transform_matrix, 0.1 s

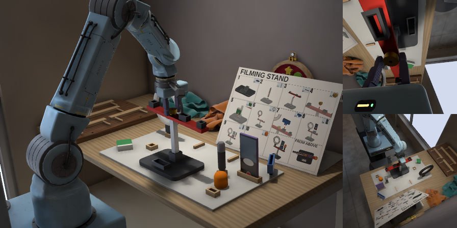R 522 123 206, 0 0 -100, -100 -3 0, 37. Base. Camera -407 -1090 738, 58 74 -33, 77 -63 -7
matrix: 0.031 -1.000 0.000 0.522 -1.000 -0.031 0.002 0.123 -0.002 0.000 -1.000 0.206; gripper: 0.037
base: 0.000 0.000 0.000

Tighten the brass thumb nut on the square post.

matrix: 0.398 -0.918 0.000 0.523 -0.918 -0.398 0.002 0.117 -0.002 0.000 -1.000 0.206
